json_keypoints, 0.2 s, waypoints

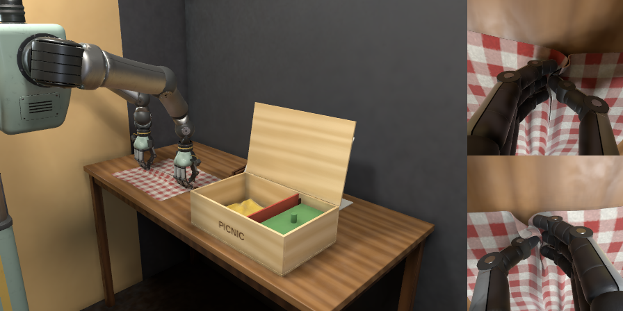R 596 -2 818, -2 -1 -100, -100 -2 2, 1, tips 0 -16 144, 23 -5 145, 0 2 146, -23 -1 144. L 592 305 819, -1 1 -100, 100 1 -1, 0, tips 0 13 144, 23 5 144, 0 -4 147, -23 0 145. Base. Camera -266 -1195 1437, 65 69 -32, 73 -69 0
{"right": {"points": [598.7, -1.0, 937.7, 606.7, -2.2, 817.5, 585.8, -2.5, 818.0], "thumb": [0.0, -16.5, 143.6], "index": [23.0, -5.1, 144.6], "middle": [0.0, 2.1, 146.2], "ring": [-23.0, -0.8, 144.3]}, "left": {"points": [593.7, 303.8, 938.8, 602.5, 305.1, 818.7, 582.5, 304.9, 818.9], "thumb": [0.0, 13.1, 144.3], "index": [23.0, 5.1, 144.4], "middle": [0.0, -4.2, 147.2], "ring": [-23.0, 0.2, 144.7]}, "base": [0.0, 0.0, 0.000]}

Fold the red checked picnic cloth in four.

{"right": {"points": [598.1, 1.6, 956.3, 605.3, 0.2, 836.1, 585.3, -0.1, 836.6], "thumb": [0.0, -6.9, 139.8], "index": [23.0, -6.3, 144.2], "middle": [0.0, -4.9, 143.2], "ring": [-23.0, -2.4, 143.6]}, "left": {"points": [593.6, 301.7, 957.2, 602.1, 303.1, 837.1, 582.1, 302.9, 837.3], "thumb": [0.0, 0.9, 139.3], "index": [23.0, 5.9, 143.8], "middle": [0.0, 5.3, 143.5], "ring": [-23.0, 2.6, 143.5]}, "base": [0.0, -0.1, 0.000]}
